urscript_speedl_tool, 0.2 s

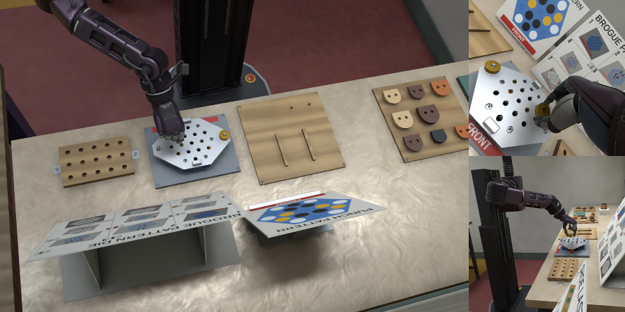R -58 1007 521, 0 100 0, 42 0 -91, 12, tips 12 22 104, 12 56 105, 5 38 53, -8 36 47, -18 35 43. Base. Camera 1908, 8 90 42, 100 -9 0

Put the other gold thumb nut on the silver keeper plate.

speedl(in_tool([-0.133, -0.008, 0.015, -0.02, 0.00, 0.06]), a=5)
rq_move(255)
set_thumb([0.000, 0.000, 0.000])
set_index([0.000, 0.000, 0.000])
set_middle([0.000, 0.000, 0.000])
set_ring([0.000, 0.000, 0.000])
set_little([0.000, 0.000, 0.000])
set_base([0.000, 0.000, 0.00])
